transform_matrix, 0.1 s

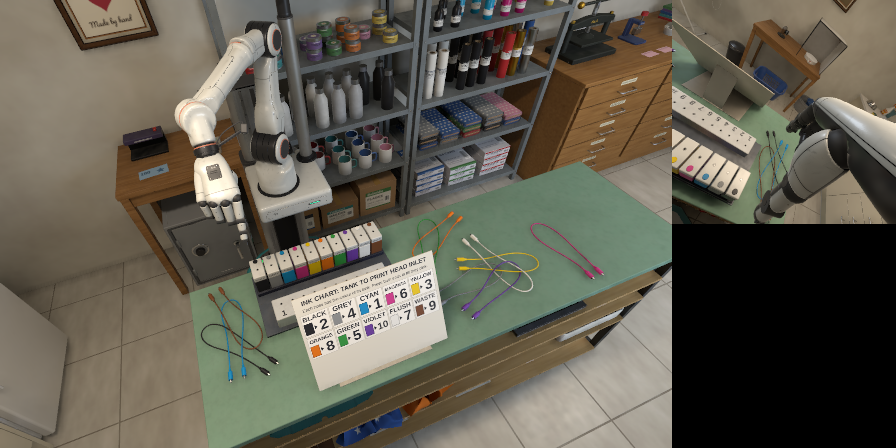R 430 -173 1211, 0 0 -100, 100 0 0, 97, tips 21 -16 175, 22 143 178, 8 62 105, -14 57 94, -30 55 85. Base. Camera 1246 -123 1960, -66 19 -73, 35 93 -7
matrix: 0.000 1.000 0.000 0.430 1.000 0.000 0.000 -0.173 0.000 0.000 -1.000 1.211; gripper: 0.097; thumb: 0.021 -0.016 0.175; index: 0.022 0.143 0.178; middle: 0.008 0.062 0.105; ring: -0.014 0.057 0.094; little: -0.030 0.055 0.085
base: 0.000 0.000 0.000

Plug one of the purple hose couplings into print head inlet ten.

matrix: 0.000 1.000 0.000 0.430 1.000 0.000 0.000 -0.172 0.000 0.000 -1.000 1.212; gripper: 0.098; thumb: 0.021 -0.015 0.175; index: 0.022 0.148 0.176
base: -0.001 0.065 0.002
